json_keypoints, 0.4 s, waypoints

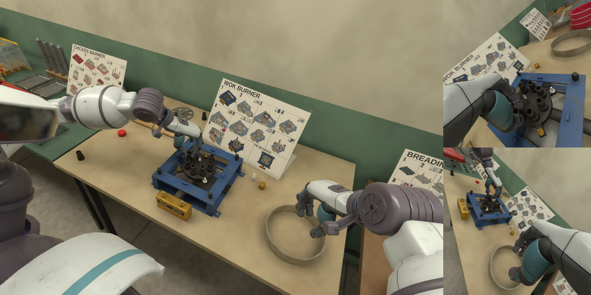R 505 -430 240, 0 0 -100, 81 58 0, 36, tips 21 30 153, 33 87 155, 9 86 154. L 647 31 127, 0 0 -100, -77 64 0, 9, tips 21 -42 153, 34 -71 154, 8 -72 154. Base. Camera 102 -351 768, 67 30 -68, 46 -88 6
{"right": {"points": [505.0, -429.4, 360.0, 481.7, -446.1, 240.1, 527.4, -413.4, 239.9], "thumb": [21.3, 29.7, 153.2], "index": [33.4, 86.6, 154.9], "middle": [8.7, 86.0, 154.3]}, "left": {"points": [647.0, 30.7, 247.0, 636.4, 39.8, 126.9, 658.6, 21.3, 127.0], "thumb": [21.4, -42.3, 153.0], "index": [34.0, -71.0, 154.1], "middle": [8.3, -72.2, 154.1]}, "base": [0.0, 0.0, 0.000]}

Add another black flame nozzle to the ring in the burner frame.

{"right": {"points": [505.0, -429.5, 360.0, 481.6, -446.3, 240.2, 527.6, -413.4, 239.9], "thumb": [21.5, 29.3, 153.2], "index": [33.3, 86.9, 154.6], "middle": [8.7, 86.4, 154.3]}, "left": {"points": [646.9, 30.8, 244.0, 639.7, 37.2, 124.0, 655.0, 24.3, 124.1], "thumb": [20.2, -52.7, 149.9], "index": [32.8, -66.0, 152.7], "middle": [8.1, -65.6, 151.2]}, "base": [0.0, 0.1, 0.000]}
